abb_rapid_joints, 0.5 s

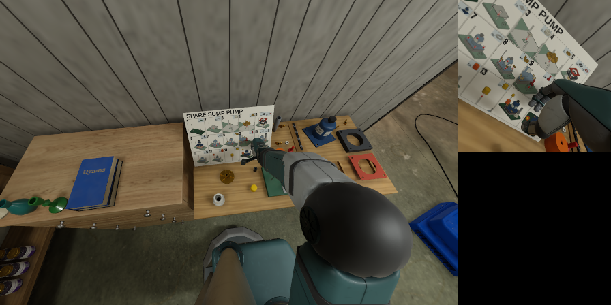R joints -83 36 111 -9 2, 115 580 958, -2 8 -100, 16 98 8, 32, tips 15 24 124, 23 70 125, 6 70 125. Torso joints 703. Base. Head 83 62. Camera -52 237 1635, 6 47 -88, 99 -12 0
MoveAbsJ [-82.9,36.4,111.4,-9.5,2.4], vmax, fine, tool0;
g_MoveTo 31.5;
Set_thumb [15.3,23.6,124.3];
Set_index [23.4,70.4,125.1];
Set_middle [6.2,69.7,124.9];
Set_torso [702.7];
Set_base [0.0,0.0,0.0];
Set_head [83.1,61.9];

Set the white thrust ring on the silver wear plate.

MoveAbsJ [-75.8,37.4,109.5,-7.6,2.0], vmax, fine, tool0;
g_MoveTo 31.8;
Set_thumb [14.8,23.2,123.8];
Set_index [23.4,70.6,125.2];
Set_middle [6.1,69.9,124.9];
Set_base [0.1,0.0,0.0];
